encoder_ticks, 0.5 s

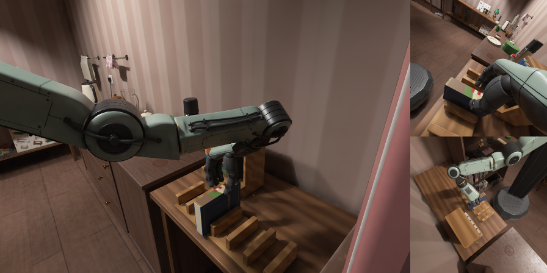R joints 45 52 39 33 -111 -102, 555 -350 120, -16 7 -98, 39 92 1, 40, tips 20 27 149, 28 85 150, 5 85 150, -16 86 145. Torso joints 685. Camera 52 -573 525, 81 42 -40, 44 -90 -6
2565,2636,2487,2425,783,882,40,20,27,149,28,85,150,5,85,150,-16,86,145,685

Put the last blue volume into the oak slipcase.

2564,2665,2365,2406,862,829,39,20,27,149,28,85,150,5,85,150,-16,86,145,685
